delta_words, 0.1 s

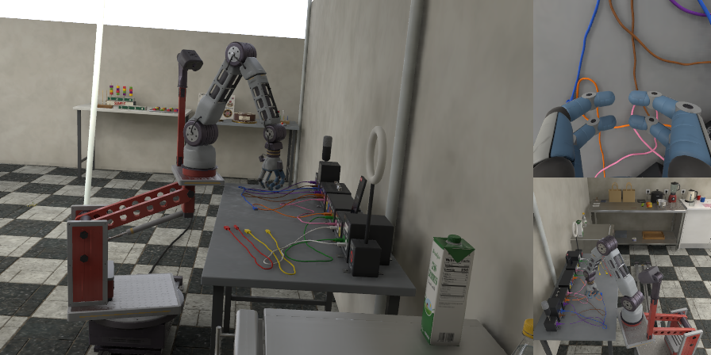R 58 551 2270, 1 100 4, 75 -3 66, 16, tips 19 -16 131, 18 16 130, -18 16 130, -18 -16 130. Base. Camera 1420, 1 21 98, 100 -7 0

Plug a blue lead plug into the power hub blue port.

R left 39 down 10 near 41 tipnear 1 cw 13 tipleft 1t500500500i500500500m500500500r500500500 B500500500
